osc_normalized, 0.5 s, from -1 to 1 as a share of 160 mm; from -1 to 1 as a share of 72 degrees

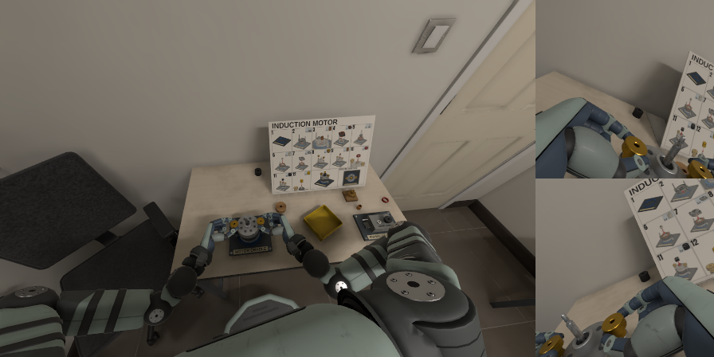R 382 -76 99, 47 86 -22, 88 -48 0, 13, tips 13 23 104, 13 59 106, 5 38 52, -9 36 47. L 400 14 99, 21 -95 -22, -98 -21 -1, 10, tips 14 -23 104, 14 -52 105, 5 -38 52, -8 -36 46. Base. Head -16 51. Camera 126 -22 647, 61 -18 -78, -28 -96 0

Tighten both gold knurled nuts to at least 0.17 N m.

[0.000, 0.000, 0.000, 0.000, 0.000, 0.000, 0.45, 0.000, -0.044, 0.007, 0.000, 0.028, -0.001, 0.000, -0.004, 0.051, 0.003, -0.017, 0.048, 0.000, 0.000, 0.000, 0.000, 0.000, 0.000, 1.00, 0.000, 0.000, 0.000, 0.000, 0.000, 0.000, 0.000, 0.000, 0.000, 0.000, 0.000, 0.000, 0.000, 0.000, 0.000, 0.000, 0.000]
